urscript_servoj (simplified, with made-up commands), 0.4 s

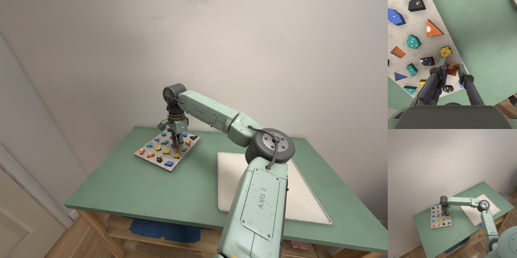R joints 31 102 -79 88 -78 101 -70, 749 137 70, -1 0 -100, -77 -64 1, 24. Torso joints 580. Base. Camera 245 10 491, 84 10 -54, 11 -99 0
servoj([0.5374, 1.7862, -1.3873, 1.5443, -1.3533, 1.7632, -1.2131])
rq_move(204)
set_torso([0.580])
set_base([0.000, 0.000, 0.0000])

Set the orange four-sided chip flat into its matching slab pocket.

servoj([0.4010, 1.7777, -1.4123, 1.3281, -1.4102, 1.7727, -1.6231])
rq_move(217)
